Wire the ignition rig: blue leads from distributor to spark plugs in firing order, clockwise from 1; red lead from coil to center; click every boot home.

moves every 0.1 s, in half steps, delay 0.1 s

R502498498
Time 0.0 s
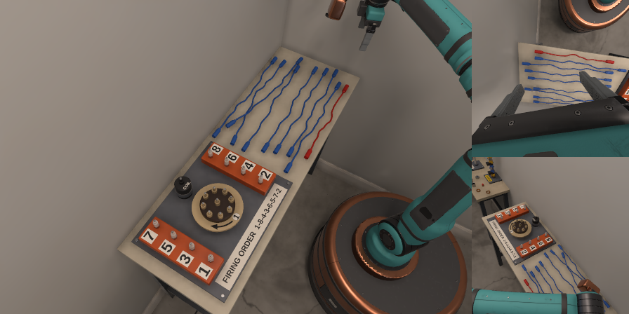C557 R610677481500600500483500402110

E496510
E485536
E470570
E456601
E449617
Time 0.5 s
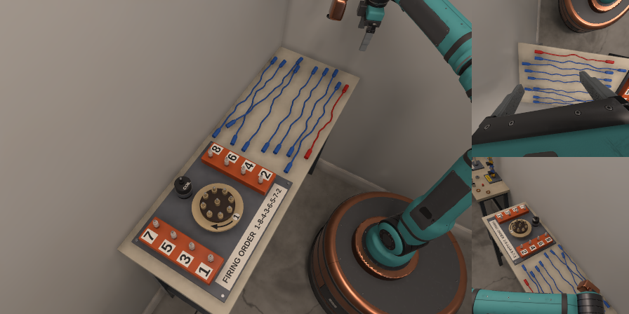C557 R610677481500600500483500402110

E451613
E461589
hold
hold
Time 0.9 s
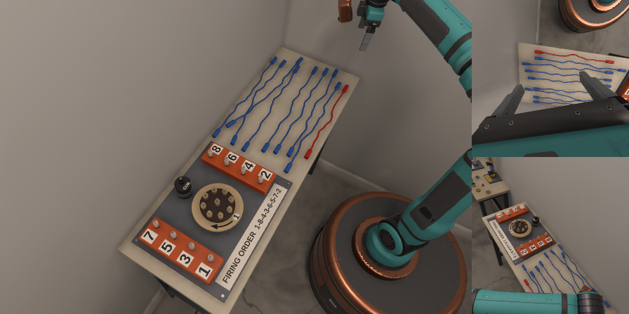C557 R610678481500600500483500402110

hold
hold
hold
hold
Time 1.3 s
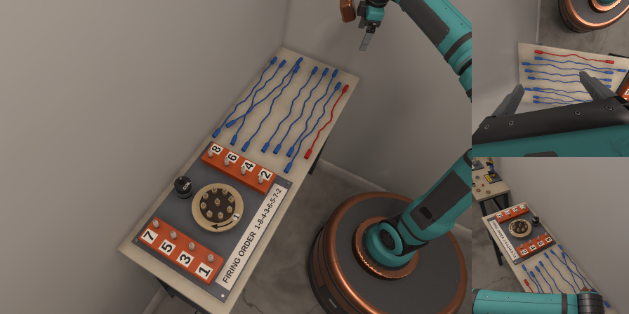C557 R610677481500600500483500402110

hold
R490512475501490508460
R475530452503478516460
R458552416503462528460
R445568394500450536460
R434582380497444542463
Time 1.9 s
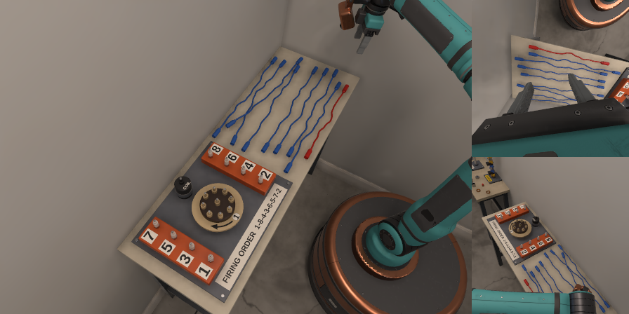C557 R603685470487599500501500400041

R430588373493440544500
R429590370489438545500
R430590368485438544500
R431590367481438542500
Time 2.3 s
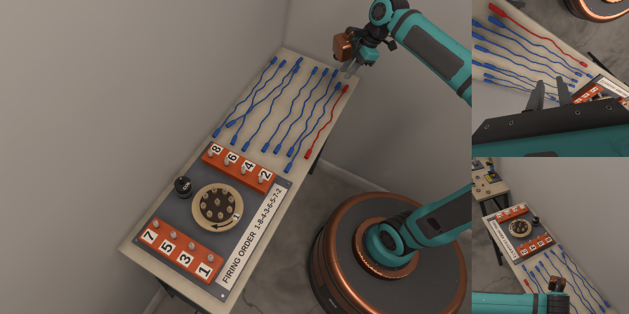C557 R593699451467594488533500406025

R431588366477438540500
R430582365471436539500
R432580366467436536500
R435584375467438532500
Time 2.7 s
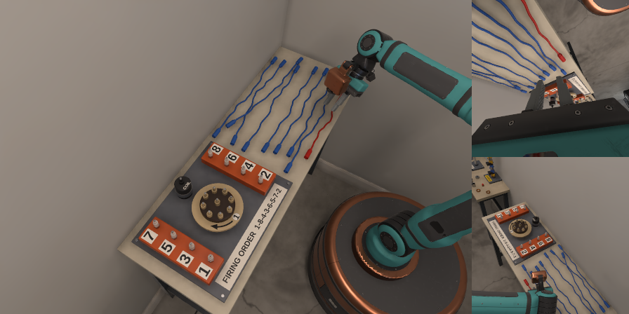C557 R580715428456581461566500425025

R445588389469446526500
R462584422476462518500
R477574452484478509500
R490554478492490505500
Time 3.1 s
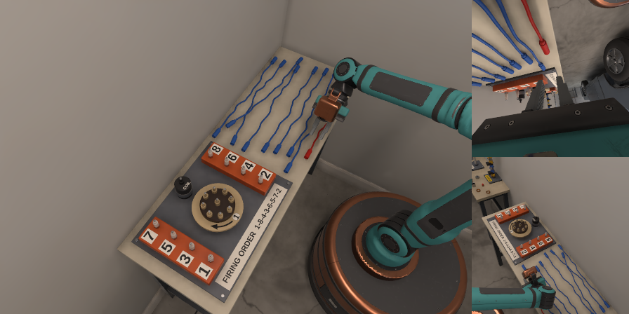C557 R571730410460566437585500447025

R498534489
R501516497
hold
hold
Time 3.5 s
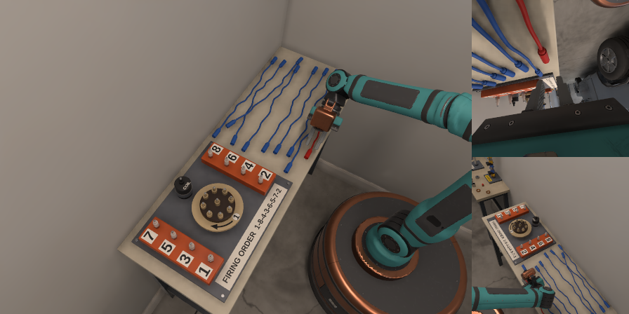C557 R570736409461564434586500449025

R501498497
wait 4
R502496496
hold
hold
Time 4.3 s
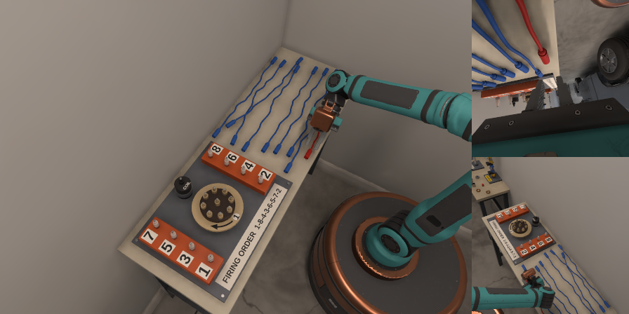C557 R570736409461564434586500449025

hold
R502498499
hold
R500510500
R499530503
R499550503498502501500
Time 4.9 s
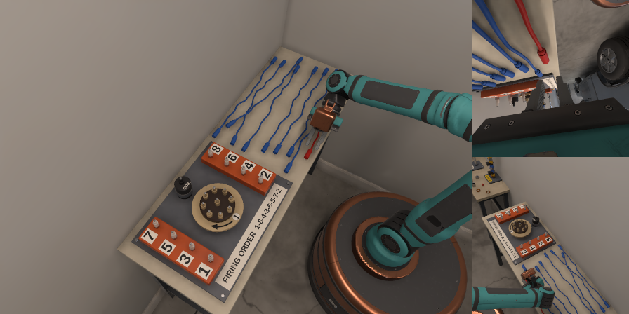C557 R570737409461564434586500449025

R501560502
R502552499
R501538497
R501520497
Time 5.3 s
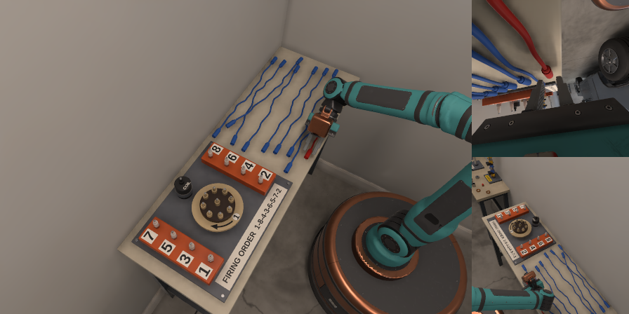C557 R570747409460563433586500449025

R502508499
R502502499500500500496
hold
hold
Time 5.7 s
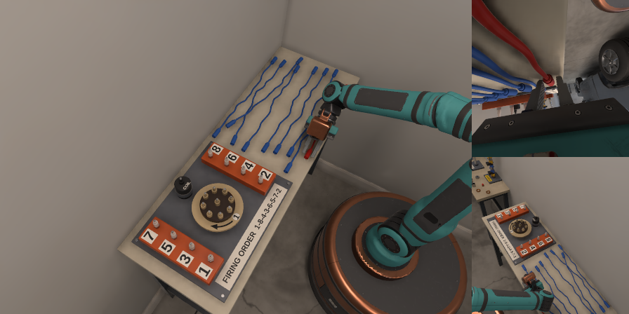C557 R570749409460563434586500448021

hold
R501498497500500500480
hold
hold
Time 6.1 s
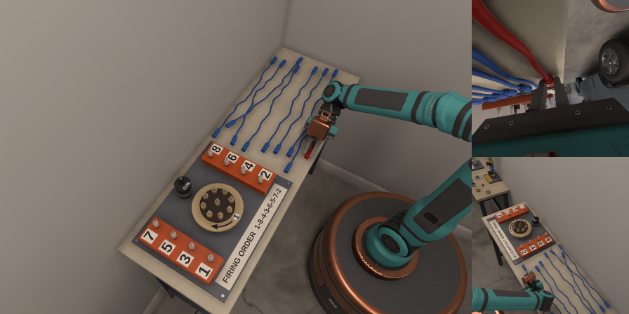C557 R570749409460563433586500448016

R502498499
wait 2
R502470499503500498500
R499438498509500495500
R495398499521500488500
R490374499534500482500
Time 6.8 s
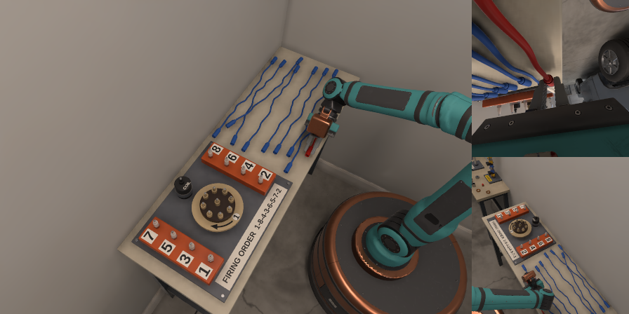C557 R569738409463569438586499448016

R487362501546500475500
R480358502554500470500
R472362508560500464500
R457366514562500463500
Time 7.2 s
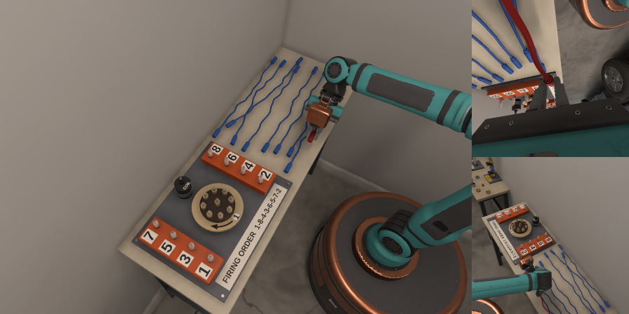C557 R566717410477589460586500449016

R439374523560500464500
R420384529558500468500
R405400536551500472500
R394414538545500473500
